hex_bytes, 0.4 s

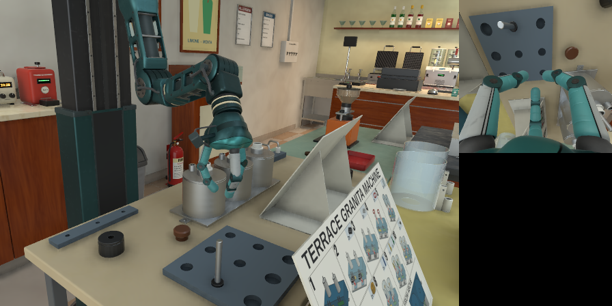R 5 273 645, 0 100 1, -34 -1 94, 29, tips 0 -23 152, 20 11 153, -20 11 152. Base. Camera 1246, 1 29 96, 100 -5 0

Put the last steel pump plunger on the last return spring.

9A743A9117FF7FD93ECD2800800800800800800800800800800800800
